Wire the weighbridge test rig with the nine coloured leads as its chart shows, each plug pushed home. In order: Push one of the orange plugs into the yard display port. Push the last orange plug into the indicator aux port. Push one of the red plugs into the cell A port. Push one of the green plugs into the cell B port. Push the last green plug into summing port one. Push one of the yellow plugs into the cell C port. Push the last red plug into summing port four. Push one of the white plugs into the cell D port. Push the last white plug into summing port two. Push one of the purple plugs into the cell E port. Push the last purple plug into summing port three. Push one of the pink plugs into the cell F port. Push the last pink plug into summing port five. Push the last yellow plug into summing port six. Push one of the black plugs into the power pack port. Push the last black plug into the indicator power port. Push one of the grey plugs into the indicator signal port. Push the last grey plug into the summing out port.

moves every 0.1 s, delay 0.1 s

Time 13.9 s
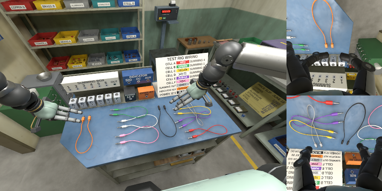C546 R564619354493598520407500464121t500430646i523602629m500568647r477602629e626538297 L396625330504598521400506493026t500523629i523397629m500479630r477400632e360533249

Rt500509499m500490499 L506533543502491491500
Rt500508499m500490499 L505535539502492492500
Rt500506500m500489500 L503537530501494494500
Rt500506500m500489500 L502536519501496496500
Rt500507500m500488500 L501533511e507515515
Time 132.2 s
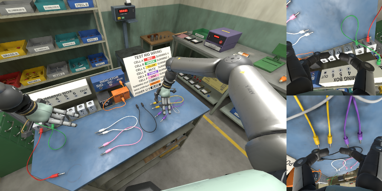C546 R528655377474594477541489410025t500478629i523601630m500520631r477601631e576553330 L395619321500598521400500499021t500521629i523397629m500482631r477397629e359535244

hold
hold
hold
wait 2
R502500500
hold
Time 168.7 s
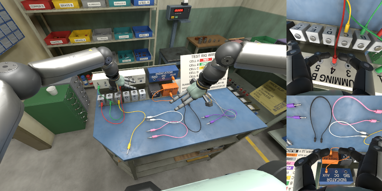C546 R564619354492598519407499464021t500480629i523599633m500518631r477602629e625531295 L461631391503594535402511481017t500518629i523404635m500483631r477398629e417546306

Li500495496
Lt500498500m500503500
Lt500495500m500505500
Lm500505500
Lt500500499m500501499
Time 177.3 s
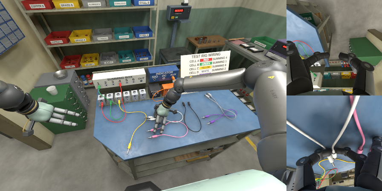C546 R522665352463592489505490401003t500486627i523596634m500506630r477597634e597554323 L396619322500598521400500498021t500520629i523399631m500481631r477398629e359537245

R500460499500501500500t500504500i500494504m500494497r500493505e506477496
R497455499499503499500t500502500i500495503m500496498e506477496
R492456501499507499500i500496502r500496503e502479497
R483468504498515498500t500503499i500496502m500494497
R474482506498524497500i500496502m500495497r500499501
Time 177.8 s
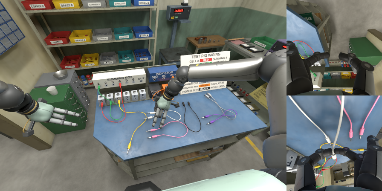C546 R520645353463592490499489401002t500487628i523588640m500506630r477589640e601543321 L396619322500598521400500498021t500520629i523399631m500481631r477398629e358538245

R467493508497530497500i500495503m500494497r500501499
R462499509497534498500t500504499i500495503m500492496
R461502509497536499500t500505498i500496502m500491495
R461502509498537501500t500506497m500490494e469507513
R461502509498537503500t500507497m500489493
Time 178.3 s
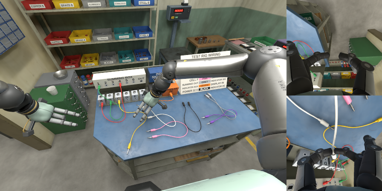C546 R502641358466594506446485417002t500487628i523581644m500506631r477585642e590545326 L396619322500598521400500498021t500520629i523399631m500481631r477398629e359538245

R462502509498536504500i500498500
R464505509499534505500i500498501
R468508510499531505500m500488493
R476512511499523505500
R483517512500515504500
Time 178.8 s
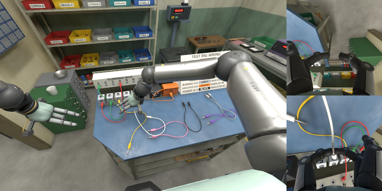C546 R481643364469592524408478468001t500488628i523579645m500506631r477585643e572551332 L396619322500598521400500498021t500520629i523399631m500481631r477398629e359537245

R491522512501508502500e483515501
R495523512501504501500t500506497i500499500m500490494e486515500
R498522510500501501500m500489493e489513500
R499518508m500490494
R500509504t500504498m500493496r500504498
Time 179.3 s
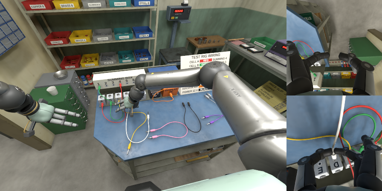C546 R476656371470591529405474483001t500488628i523577645m500506631r477585643e563560332 L396620322500598521400500498021t500520629i523399631m500481631r477398629e359538245

Rt500503499i500502499m500494497r500505497
Ri500503499
Ri500504498r500503498
Rr500502498
hold
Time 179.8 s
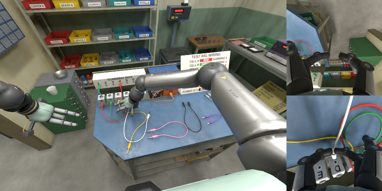C546 R475658372470591529405474482002t500487629i523580644m500506631r477589640e563561332 L396619322500598521400500498021t500520629i523399631m500481631r477398629e359538245

hold
hold
hold
R501499500
hold
hold
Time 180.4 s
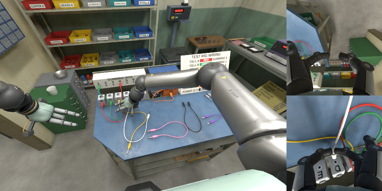C546 R475658372470591529405474482002t500487629i523581643m500506631r477586642e563561332 L396620322500598521400500498021t500520629i523399631m500481631r477398629e359538245

R501499499501500500500
R500498501503501500500
R499498503504501501500
R499499504
R500499505501500500500
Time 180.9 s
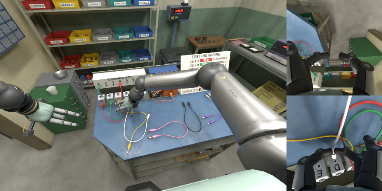C546 R475658373469590532405474482002t500487629i523581643m500506631r477586642e562561332 L396620322500598521400500498021t500520629i523399631m500481631r477398629e359538245

R500499504
R500500503
R500501503
R500500504
R500500504
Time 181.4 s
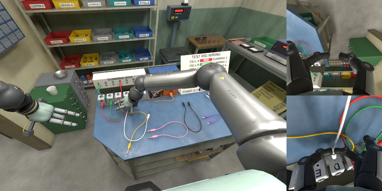C546 R474658376470589533405474482002t500487629i523581643m500506631r477586642e561562332 L396620322500598521400500498021t500520629i523399631m500481631r477398629e359538245

R500501504
hold
hold
R501499500
hold
hold
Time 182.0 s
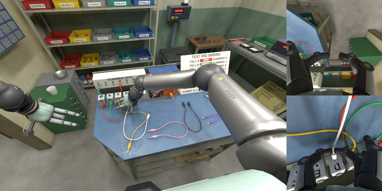C546 R474659378470589533405474482002t500487629i523581643m500506631r477586642e560562332 L396619322500598521400500498021t500520629i523399631m500481631r477398629e359538245

R501499501
R500499503
R499499506t500504498i500501500m500493496
R499499510t500505498i500499501m500492495r500504497
R499498514t500505497i500498501m500491494
R499499514501499500500t500506497i500497501m500490494r500504498
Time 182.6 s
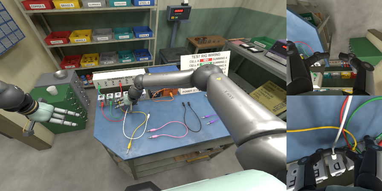C546 R473659381470590533405474482002t500487629i523581644m500506631r477585642e559562332 L396619322500598521400500498021t500520629i523399631m500481631r477398629e359538245

R498498515501499501500i500497501m500489494
R499498515t500507497m500488493
R500498511r500501499
R501497507r500499500
R501497503r500498501
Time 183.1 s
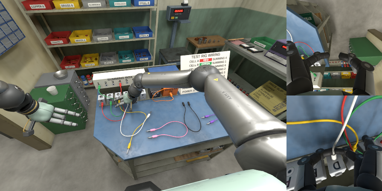C546 R472659384469589532405474480001t500488628i523578645m500506630r477588640e557563333 L396619322500598521400500498021t500520629i523399631m500481631r477398629e359538246

R502497500r500496502
R502498500r500495503
hold
hold
hold
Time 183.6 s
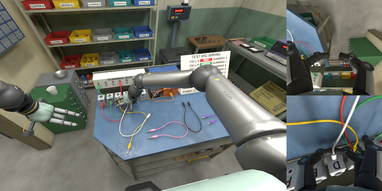C546 R473659383469589533405474480001t500488628i523578645m500506631r477584643e558563332 L396620322500598521400500498021t500520629i523399631m500481631r477398629e359538245

hold
Rt500502498i500507497m500495496r500505497
Rt500495500i500517491m500506499r500514491
Rt500491501i500519489m500513500r500515490
Rt500491501i500513491m500514500r500512491
Ri500507495r500509493
